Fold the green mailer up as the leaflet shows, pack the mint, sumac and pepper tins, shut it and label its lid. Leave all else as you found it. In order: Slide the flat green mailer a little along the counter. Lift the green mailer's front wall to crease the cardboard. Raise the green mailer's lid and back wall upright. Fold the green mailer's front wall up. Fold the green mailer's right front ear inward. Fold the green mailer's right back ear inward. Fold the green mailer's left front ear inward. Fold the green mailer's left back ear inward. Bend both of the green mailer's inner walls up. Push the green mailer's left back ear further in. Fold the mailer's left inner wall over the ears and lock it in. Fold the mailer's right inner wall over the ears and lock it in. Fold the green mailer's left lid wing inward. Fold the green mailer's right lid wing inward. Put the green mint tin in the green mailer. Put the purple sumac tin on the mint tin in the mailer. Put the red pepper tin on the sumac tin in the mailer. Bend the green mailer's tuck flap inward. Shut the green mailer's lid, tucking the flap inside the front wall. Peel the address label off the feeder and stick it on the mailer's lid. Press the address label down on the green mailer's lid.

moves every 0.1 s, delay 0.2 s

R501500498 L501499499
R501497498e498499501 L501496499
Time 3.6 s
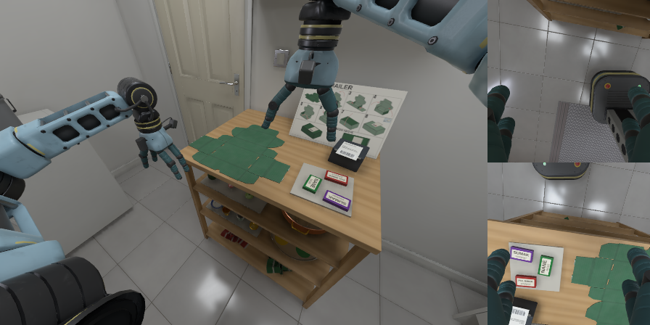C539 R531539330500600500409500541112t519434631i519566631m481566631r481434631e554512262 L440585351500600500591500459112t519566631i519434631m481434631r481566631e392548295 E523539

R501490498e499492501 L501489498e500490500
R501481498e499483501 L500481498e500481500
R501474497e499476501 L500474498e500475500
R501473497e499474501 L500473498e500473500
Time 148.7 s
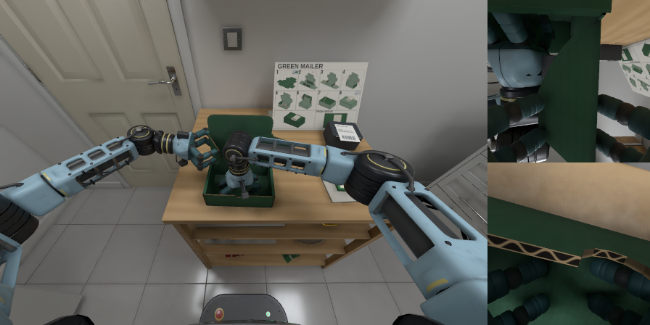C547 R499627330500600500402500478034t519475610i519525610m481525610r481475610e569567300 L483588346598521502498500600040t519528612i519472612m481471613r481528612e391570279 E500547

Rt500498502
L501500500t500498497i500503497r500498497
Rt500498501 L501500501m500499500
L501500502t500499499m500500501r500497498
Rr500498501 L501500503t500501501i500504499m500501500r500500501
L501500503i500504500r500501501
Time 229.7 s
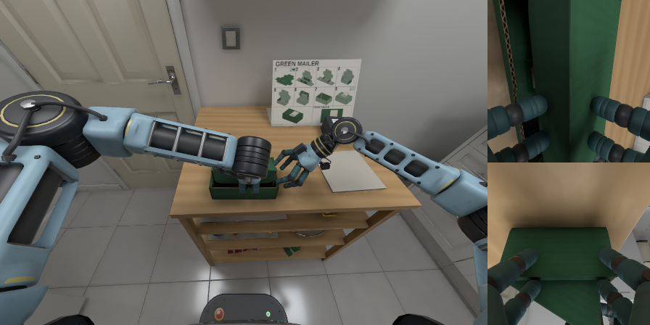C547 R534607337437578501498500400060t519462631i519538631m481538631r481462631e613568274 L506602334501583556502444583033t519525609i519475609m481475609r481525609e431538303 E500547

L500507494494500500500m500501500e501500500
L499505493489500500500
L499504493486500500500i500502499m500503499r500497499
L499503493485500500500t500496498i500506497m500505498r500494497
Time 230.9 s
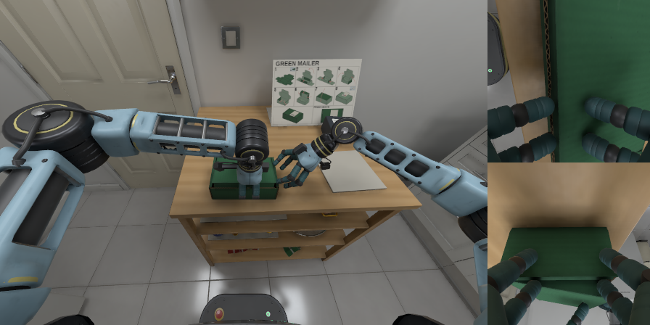C547 R534607336437578501498500400060t519462631i519538631m481538631r481462631e613568274 L506606327500597523502477597023t519520608i519481607m481482607r481519607e431542303 E500547

Rm500508500r500496500 L499507497483500500500t500503501r500506502
L499510498486500500500r500505502
L500510498490500500500
hold
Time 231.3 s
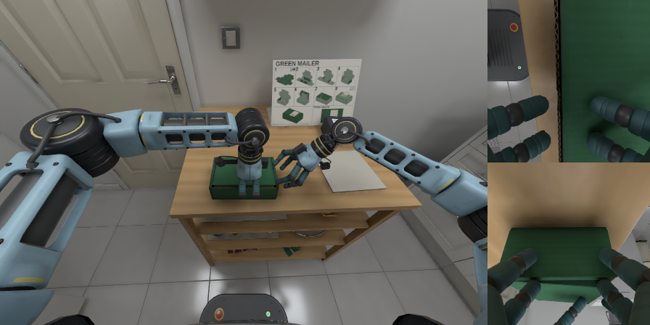C547 R534607336437578501498500400060t519462631i519538631m481539631r481462631e613568274 L505607326499600502502498600033t519525609i519476609m481476609r481525609e432545304 E500547

Rm500506501r500496501
Lt500499500
hold
hold
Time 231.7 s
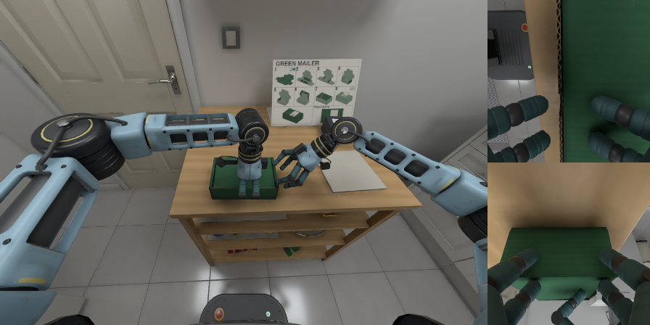C547 R534607336437578501498500400060t519462631i519538631m481539631r481462631e613568274 L506609325499600496502504600033t519525610i519476609m481476609r481525609e433548304 E500547

L495490501501500500500
R500507499m500505501 L491478503502500500500
R506498498 L488468504503500500500r500501500
R513488496 L487464505r500499499
R518478495 L487463504503500500500
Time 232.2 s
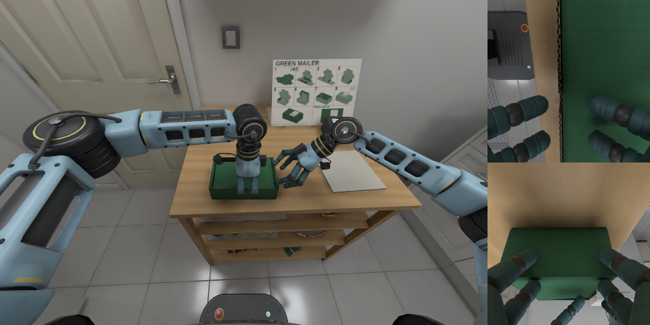C547 R534607336437578501498500400060t519462631i519538631m481539631r481462631e613568274 L504605326500600497502503600033t519524609i519476609m481476609r481526610e432546304 E500547

R520469494m500498499r500501500 L488464503
R520467494m500496499r500503500 L491474501502500500500
R519468495m500495499 L494486500
R514478496500500500500
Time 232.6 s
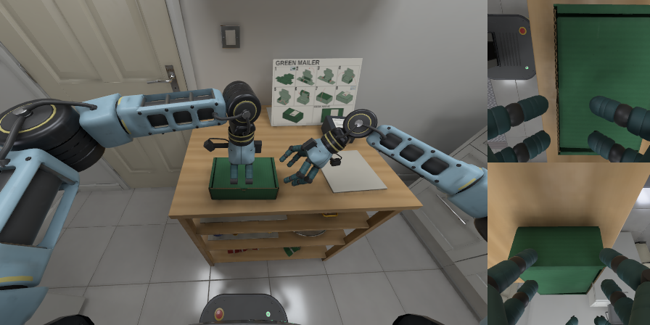C547 R539600334438579501498500400060t519462631i519538631m481542632r481459632e615565270 L500593327500600500502500600033t519524609i519476609m481476609r481525609e428541302 E500547

R507488498
hold
hold
hold
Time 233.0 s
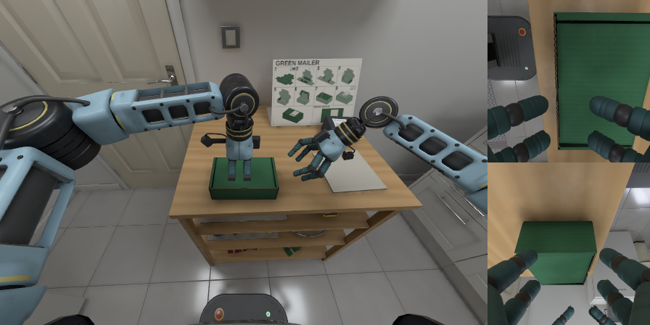C547 R544593333438578501498500400060t519462631i519538631m481538631r481461632e617562268 L499591327500600500502500600033t519524609i519476609m481476609r481525609e427539302 E500547

hold
hold
hold
R499500499 L498500498
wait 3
R499500499
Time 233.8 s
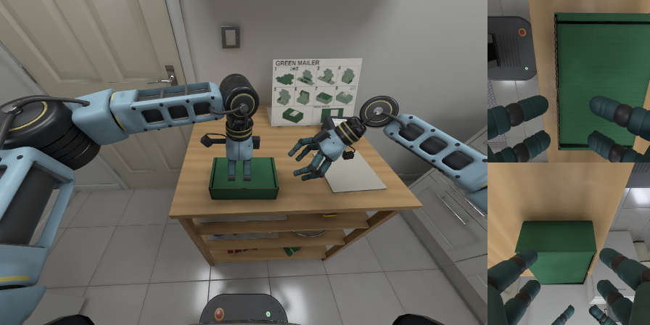C547 R544593333438578501498500400060t519462631i519538631m481538631r481461632e617562268 L499592327500600500502500600033t519524609i519476609m481476609r481525609e427539302 E500547

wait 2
Lt500502502i500498502m500498502r500501502
Lt500511512i500489512m500489512r500510512
Lt500524519i500474520m500474520r500525520
Lt500532518i500465519m500465519r500535519
Lt500529510i500470511m500470511r500530511
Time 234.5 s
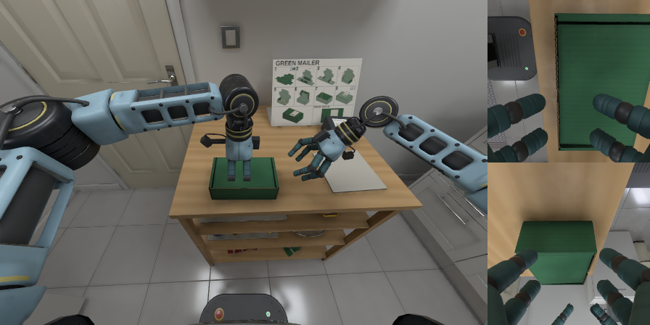C547 R544593333438578501498500400060t519462631i519538631m481538631r481461632e617562268 L499592327500600500502500600046t519531618i519470616m481470616r481530616e427539302 E500547

Li500484504m500484504r500516504
Lt500508500i500491500m500491500r500509500
hold
hold
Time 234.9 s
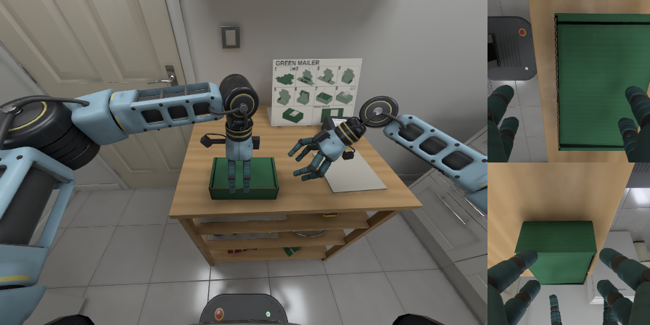C547 R544593333438578501498500400060t519462631i519538631m481538631r481461632e617562268 L499592327500600500502500600111t519565632i519437632m481437632r481563632e427539302 E500547

R514497509503502495500t500512500i500488500m500488500r500511499 L484494508t500488500i500511500m500511500r500489500
R528495520506504491500 L470487518i500512500r500488500
R539493528509506488500t500512500i500488500m500488500r500512500 L458483526t500490499i500511499m500511499r500489499
R543492531510506487500t500503499i500495499m500495499r500505499 L453481528t500490499i500509499m500510499r500490499
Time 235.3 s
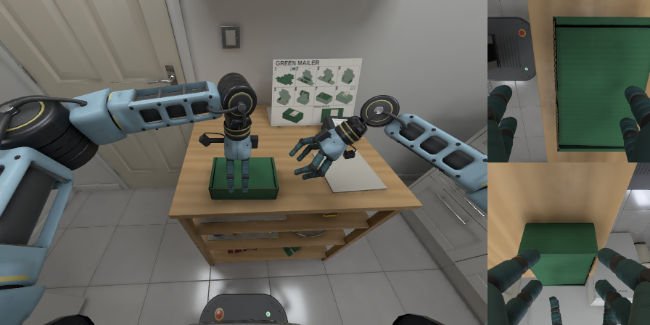C547 R546593335440580503497502400049t519468631i519533632m481533631r481466631e617562268 L497591328500600500502500600104t519559632i519439632m481439632r481561632e426539301 E500547

R545492532510507486500t500511497i500484495m500484496r500517496 L452481529t500489500i500510500m500511500r500489500
R546492532510507485500t500503499i500495499m500496499r500504499 L452480529t500488500i500512500m500512500r500488500
R546492532511507485500t500510498i500486496m500486496r500514496 L453480529t500488500i500512500m500512500r500488500
R545492532511507485500t500497502i500505502m500504502r500496502 L455481528t500489500i500511500m500511500r500489500
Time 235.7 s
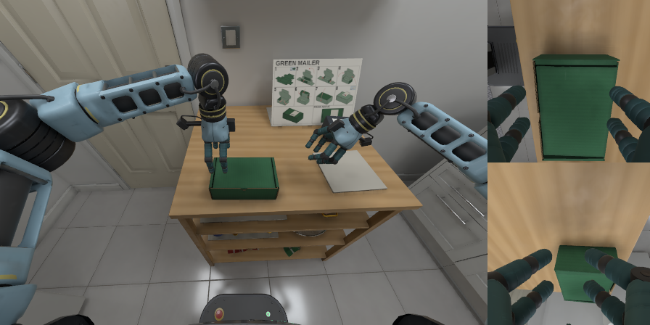C547 R561591345452587515491512401025t519479630i519520629m481520630r481479630e618560268 L483585338500600500502500600078t519546631i519452631m481452631r481548631e418538299 E500547

R545492532511506485500m500505502 L467487519t500488500i500511500m500512500r500489500
R546493533511506485500 L481493510t500488500i500512500m500512500r500488500
R546493532510507485500t500498500 Lt500488500i500512500m500512500r500488500
R546493532511507485500 Li500512500m500512500r500488500
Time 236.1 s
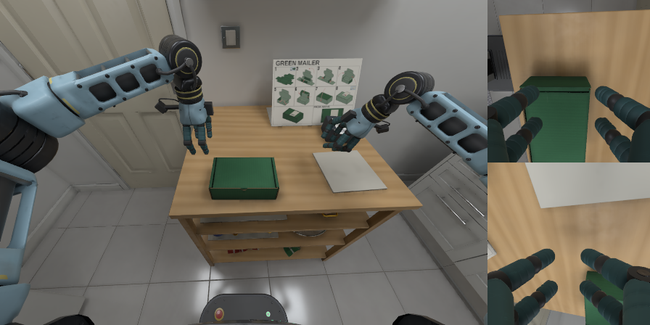C547 R576589356468591528488525404027t519478631i519521630m481521630r481479631e617558270 L470579347500600500502500600051t519531631i519465631m481466631r481535631e413537296 E500547

R546492532511507485500 L499499499t500494500i500511500m500506500r500494500
R546492533511507485500 Lt500496500i500506500m500506500r500494500
R546492533511507485500 Lt500497499i500503499m500504499r500496499
R544494532511506486500 Lt500493498i500509497m500511497r500489497
